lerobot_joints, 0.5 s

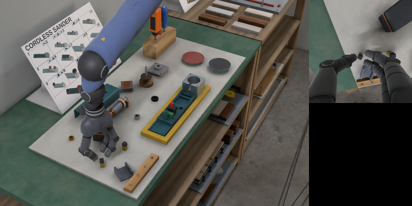R joints 86 -3 -120 65 -61 8 -71, 830 152 69, 0 0 -100, -62 -79 0, 20, tips 0 -22 176, 15 21 178, -15 20 178. Torso joints 928. Base. Camera 438 1167 1158, 15 -76 -63, -98 -19 0
{"j1.pos": 86.1, "j2.pos": -2.7, "j3.pos": -119.6, "j4.pos": 65.3, "j5.pos": -61.1, "j6.pos": 8.0, "j7.pos": -70.8, "grip.pos": 13, "thumb_x.pos": 0.0, "thumb_y.pos": -21.7, "thumb_z.pos": 176.2, "index_x.pos": 15.2, "index_y.pos": 20.7, "index_z.pos": 178.1, "middle_x.pos": -15.2, "middle_y.pos": 20.0, "middle_z.pos": 177.7, "t1.pos": 927.9, "forward.pos": 0.0, "left.pos": 0.0, "turn_left.pos": 0.0}

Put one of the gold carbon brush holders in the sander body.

{"j1.pos": 84.8, "j2.pos": -3.2, "j3.pos": -120.3, "j4.pos": 63.8, "j5.pos": -60.3, "j6.pos": 7.6, "j7.pos": -71.4, "grip.pos": 13, "thumb_x.pos": 0.0, "thumb_y.pos": -21.6, "thumb_z.pos": 176.3, "index_x.pos": 15.2, "index_y.pos": 20.6, "index_z.pos": 177.7, "middle_x.pos": -15.2, "middle_y.pos": 20.4, "middle_z.pos": 177.8, "t1.pos": 927.9, "forward.pos": 0.0, "left.pos": 0.0, "turn_left.pos": 0.0}
